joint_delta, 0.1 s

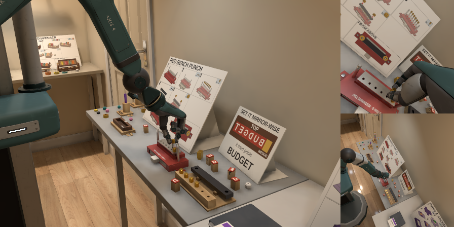R joints -85 41 116 -14 0, 94 535 77, 0 0 -100, 9 100 0, 0, tips 16 35 124, 16 57 126, 7 45 63. Torso joints 666. Base. Camera 897 98 474, -84 45 -32, 48 88 -3

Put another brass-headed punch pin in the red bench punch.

R500509497495500499t501511496i502489496m500500500 B500500500
